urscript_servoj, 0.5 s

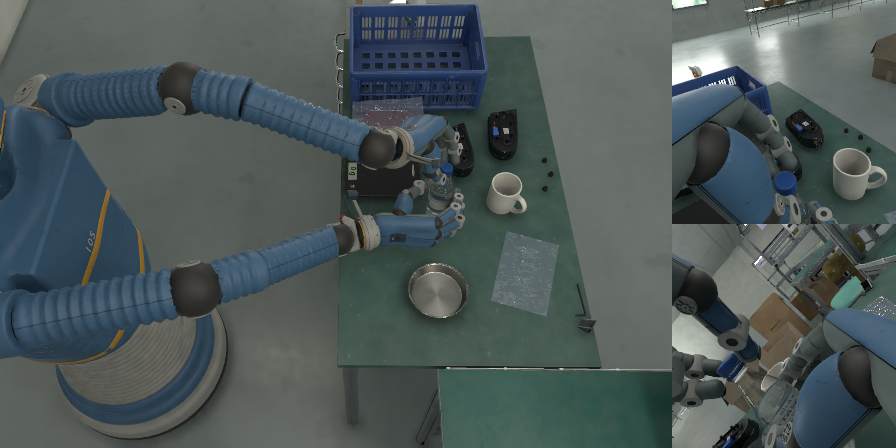R joints 96 -8 39 53 -2 35 46, 1007 186 856, 53 83 -19, 84 -53 1, 52, tips 28 36 197, 37 114 200, 8 114 199, -22 112 193. L joints 117 -13 8 40 -51 -61 115, 1006 190 958, 41 -3 -91, -29 -95 -9, 39, tips 27 -43 198, 42 -107 200, 11 -108 200, -19 -64 105. Torso joints 91. Camera 797 -665 2124, -4 51 -86, 100 2 -4
servoj([1.6726, -0.1438, 0.6802, 0.9219, -0.0293, 0.6108, 0.7962]) # right
rq_move(168) # right
set_thumb([0.028, 0.036, 0.197]) # right
set_index([0.037, 0.114, 0.200]) # right
set_middle([0.008, 0.114, 0.199]) # right
set_ring([-0.022, 0.112, 0.193]) # right
servoj([2.0487, -0.2298, 0.1453, 0.6908, -0.8857, -1.0671, 2.0047]) # left
rq_move(191) # left
set_thumb([0.027, -0.043, 0.198]) # left
set_index([0.042, -0.107, 0.200]) # left
set_middle([0.011, -0.108, 0.200]) # left
set_ring([-0.019, -0.064, 0.105]) # left
set_torso([0.091])

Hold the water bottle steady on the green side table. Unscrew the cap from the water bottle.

servoj([1.6673, -0.1443, 0.6792, 0.9179, -0.0302, 0.6069, 0.7969]) # right
rq_move(192) # right
set_thumb([0.027, 0.070, 0.188]) # right
set_index([0.037, 0.094, 0.195]) # right
set_middle([0.007, 0.104, 0.196]) # right
set_ring([-0.021, 0.108, 0.192]) # right
servoj([2.2085, 0.0291, 0.2921, 1.0752, -1.0387, -0.5052, 1.5956]) # left
rq_move(188) # left
set_thumb([0.027, -0.041, 0.198]) # left
set_index([0.042, -0.108, 0.200]) # left
set_ring([-0.018, -0.064, 0.106]) # left
